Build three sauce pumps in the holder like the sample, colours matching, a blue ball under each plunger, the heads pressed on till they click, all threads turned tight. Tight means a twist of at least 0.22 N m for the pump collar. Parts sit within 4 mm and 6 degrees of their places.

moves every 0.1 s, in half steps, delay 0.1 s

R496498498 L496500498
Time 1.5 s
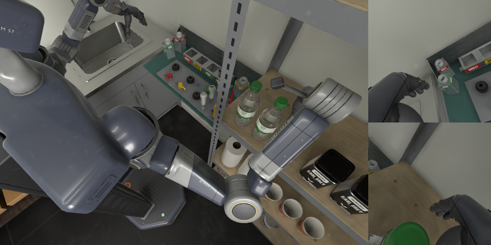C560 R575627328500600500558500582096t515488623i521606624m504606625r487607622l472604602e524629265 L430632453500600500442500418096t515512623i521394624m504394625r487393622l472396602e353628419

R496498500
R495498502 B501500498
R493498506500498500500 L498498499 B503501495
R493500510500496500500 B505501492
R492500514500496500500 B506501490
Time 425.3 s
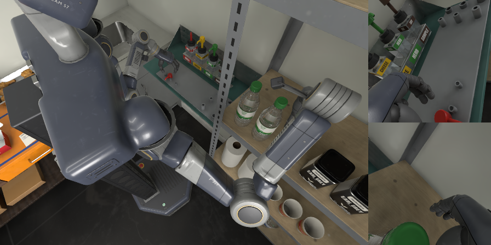C560 R575627328500600500558500581096t515488623i521606624m504606625r487607622l472604602e528630263 L461692444500600499400500504053t515487624i524419625m507419625r490460566l479461559e412675386

L498516499t500494500i500505500m500505500
L498526499501500498500t500494500i500505500m500505500
L498530499503500499500t500496500i500505500m500505500
L498526499t500496500i500505500m500505500
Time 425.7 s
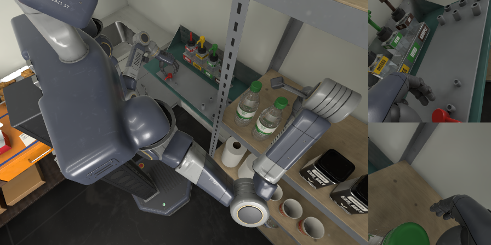C560 R574627327500600500558500581096t515488623i521606624m504606625r487607622l472604602e528630263 L461696444500600500400500504042t515481624i524424625m507424625r490460566l479461559e410675384

L498520499i500504500m500505500
L498516499t500496500i500504500m500505500
Li500504500m500505500
Lt501496500i500504500m500505500
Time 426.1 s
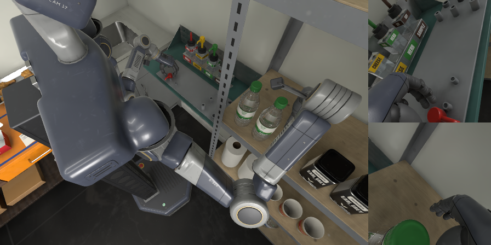C560 R574627327500600500558500581096t515488623i521606624m504606625r487607622l472604602e528630263 L461698444499600501400499504035t514480624i524430625m507430625r490460566l479461559e410675383

Li500504500m500505500
L497516501t501495500i500504500m500505500
Lt501498500i500504500m500505500
Lt501500500i500504500m500505500
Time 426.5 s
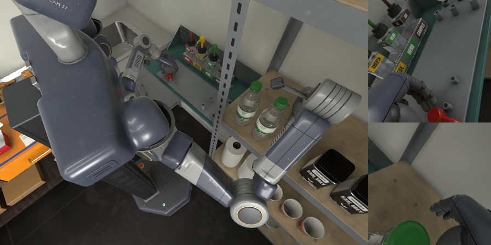C560 R574627327500600500558500582096t515488623i521606624m504606625r487607622l472604602e528630263 L461698444499600502400499504030t514480624i524435625m507436625r490460566l479461559e410675383

L497516501i500504500m500505500
Li500504500m500505500
Li500505500m500505500
Li500505500m500505500
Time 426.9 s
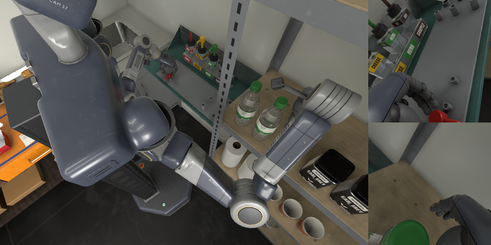C560 R575627327500600500558500581096t515488623i521606624m504606625r487607622l472604602e528630263 L461698444499600502400499504025t514481624i524440625m507442625r490460566l479461559e410675383

Li500505500m500506500
Li500505500m500500499
Li500505500
Lt501493500i499502499m499504498
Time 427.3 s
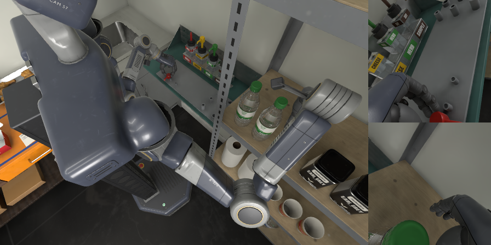C560 R575627327500600500558500581096t515488623i521606624m504606625r487607622l472604602e528630263 L461698444499600502400499504022t515482624i524445626m507445626r490460566l479461559e410675383

Lt501485498i498505497m499509497r500500497l500500498
Lt502477495i497509495m499512495
Lt502477495i498509496r500500497l501500497
L497512501t502483497i499506498m499507497r500500497l501499497
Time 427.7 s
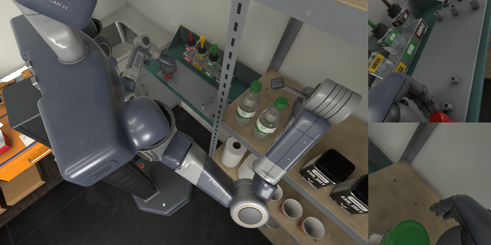C560 R574627327500600500558500581096t515488623i521606624m504606625r487607622l472604602e528630263 L461698444499600502400499504019t515481624i523446625m506447625r490460564l479461558e410675383

L498500504t501490499i499503499m499504498
L503482508t501492499i499502499m500503499r500499498
L518456523i499503499l500500499
L531434538499502497500t500493499i499505499m500505498
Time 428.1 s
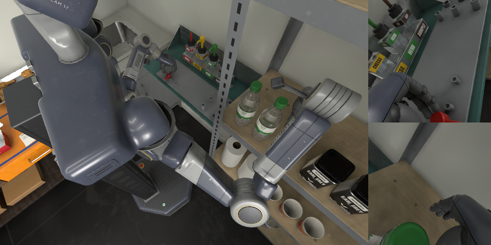C560 R575627328500600500558500582096t515488623i521606624m504606625r487607622l472604602e528630263 L462696446499600500400499504012t515475623i523447624m506449624r490459561l479460555e413675387

L538426548498504499500t500495500i500503500
L541426551500506500500t499499501i501499501m500499501r500501505l500501505
L526452534t500498501i501500501m500498502
Lt500496501
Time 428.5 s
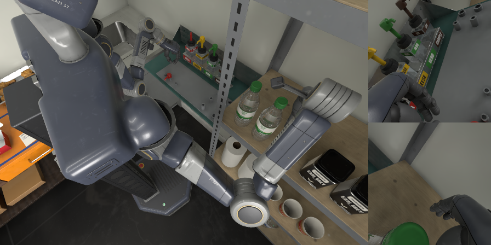C560 R575627328500600500558500581096t515488623i521606624m504606625r487607622l472604602e528630263 L471680456500600500400500508006t515471624i523449625m506451624r490460563l479461557e424671403

hold
L496498498t500496500i500498500m500495500
L492502494t500506500i500484500m500483500
L484506486500498500500t499515500i500476500m500475500
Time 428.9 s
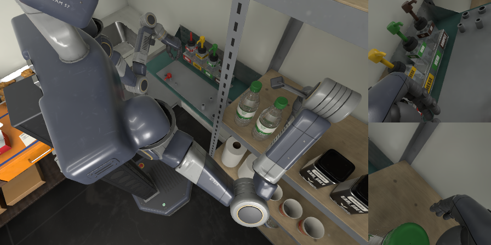C560 R574627327500600500558500581096t515488623i521606624m504606625r487607622l472604602e528630263 L471680456500600500400500507004t516466624i524448625m506447625r490460566l479461560e424672403

L472516474500494500500t500520500i501473500m500475500
L462526463500490500500t500515500i500483500
L460536458500488500500
L461542460500488500500
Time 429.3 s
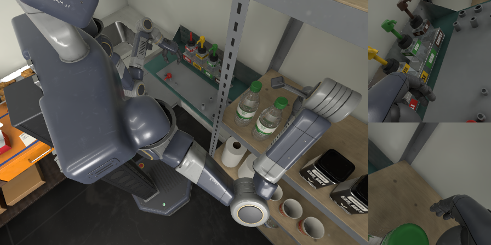C560 R575627328500600500558500581096t515488623i521606624m504606625r487607622l472604602e528630263 L465684450500600500400500502050t515485624i524421625m506420625r490460566l479461560e416675392

L469540471500490500500i500499500
L481530483
L491518491500498500500
hold
